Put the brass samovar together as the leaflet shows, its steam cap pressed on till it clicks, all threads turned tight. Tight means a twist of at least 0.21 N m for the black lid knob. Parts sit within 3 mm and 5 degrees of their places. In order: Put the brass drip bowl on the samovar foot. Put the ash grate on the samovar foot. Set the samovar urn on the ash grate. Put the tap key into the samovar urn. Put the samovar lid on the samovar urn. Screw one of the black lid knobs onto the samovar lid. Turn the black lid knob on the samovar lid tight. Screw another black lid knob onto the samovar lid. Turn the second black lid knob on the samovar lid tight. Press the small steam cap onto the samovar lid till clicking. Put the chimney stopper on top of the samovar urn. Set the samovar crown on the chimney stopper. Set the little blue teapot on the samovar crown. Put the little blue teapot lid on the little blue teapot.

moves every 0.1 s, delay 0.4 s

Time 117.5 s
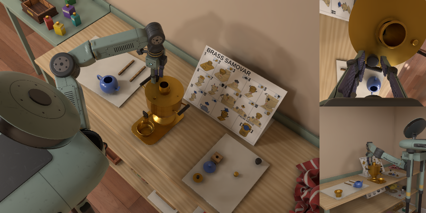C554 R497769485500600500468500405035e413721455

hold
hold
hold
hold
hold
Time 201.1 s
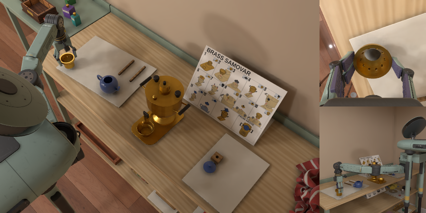C554 R377808552500600500581500559079e365754462

R540473473
R541474473499499499500
R542473473499498500500
R542473473499498500500
R542474472499498499500
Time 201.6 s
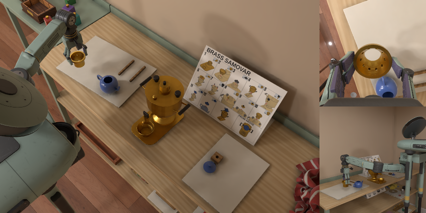C554 R399792538500600501579500561079e360744457

R542475472500498499500
R542475472500498499500
R542475473
R542476473499499500500
R543476472499498500500
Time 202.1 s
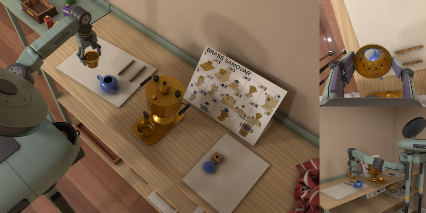C554 R421778524500600500577500564079e364736457

R542477472
R542477472500498499500
R543478472
R543479472499498500500
R543479471
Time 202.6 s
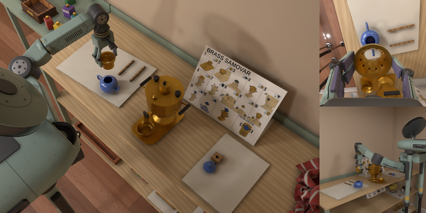C554 R442767511500600500575500566079e372730460

R543481471500498499500
R543482472500498499500
R544483471
R544485471500498500500
R544488471e538498503
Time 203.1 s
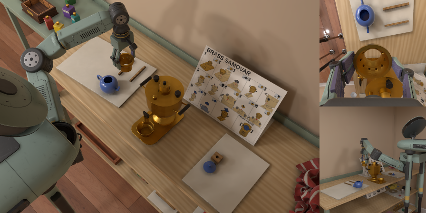C554 R465755497500600500573500569079e386721462

R544491471500498499500e540502504
R543497471
R538502474500499500500
R526509482
R514513491500499499500
